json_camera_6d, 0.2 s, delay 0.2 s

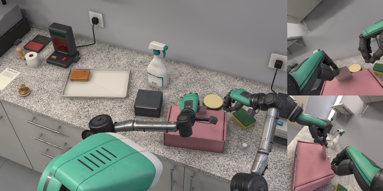R 346 53 1480, -30 52 80, -60 -75 27, 0, tips 15 41 124, 21 51 126, 4 50 125, -12 51 122, -28 53 109. L 224 40 1487, 33 16 93, 3 98 -18, 0, tips 16 -39 124, 17 -50 125, 6 -45 63, -10 -43 56, -22 -42 51. Base. Camera 1295, -5 -69 -72
{"right": {"position": [0.346, 0.053, 1.480], "rotation": [-0.743, 0.398, -0.538, -0.599, -0.755, 0.268], "gripper": 0.000, "thumb": [0.015, 0.041, 0.124], "index": [0.021, 0.051, 0.126], "middle": [0.004, 0.050, 0.125], "ring": [-0.012, 0.051, 0.122], "little": [-0.028, 0.053, 0.109]}, "left": {"position": [0.224, 0.040, 1.487], "rotation": [0.945, -0.083, -0.317, 0.025, 0.983, -0.183], "gripper": 0.000, "thumb": [0.016, -0.039, 0.124], "index": [0.017, -0.050, 0.125], "middle": [0.006, -0.045, 0.063], "ring": [-0.010, -0.043, 0.056], "little": [-0.022, -0.042, 0.051]}, "base": [0.000, 0.000, 0.000]}

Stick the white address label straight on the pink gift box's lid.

{"right": {"position": [0.346, 0.053, 1.480], "rotation": [-0.743, 0.398, -0.538, -0.599, -0.755, 0.268], "gripper": 0.000, "thumb": [0.015, 0.044, 0.123], "index": [0.021, 0.049, 0.125], "middle": [0.004, 0.050, 0.125], "ring": [-0.012, 0.051, 0.122], "little": [-0.027, 0.053, 0.109]}, "left": {"position": [0.221, 0.070, 1.487], "rotation": [0.945, -0.082, -0.315, 0.024, 0.983, -0.185], "gripper": 0.000, "thumb": [0.019, -0.052, 0.119], "index": [0.018, -0.042, 0.122], "middle": [0.006, -0.045, 0.063], "ring": [-0.010, -0.043, 0.056], "little": [-0.021, -0.041, 0.051]}, "base": [0.000, 0.000, 0.000]}
